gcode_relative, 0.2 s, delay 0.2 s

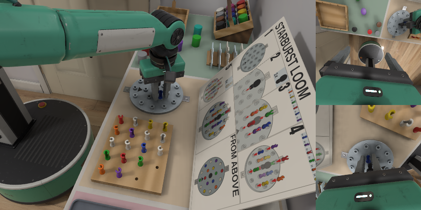R 678 -84 833, 0 1 -100, -85 -53 0, 22. L 552 155 1119, 0 0 -100, 0 -100 0, 110. Camera 756 -556 1302, -12 67 -73, 98 22 4

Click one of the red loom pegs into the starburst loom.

T1 G91 G1 X-0.3 Y-1.4 Z18.6 A0.1 B-0.1 C-0.3 S22.1
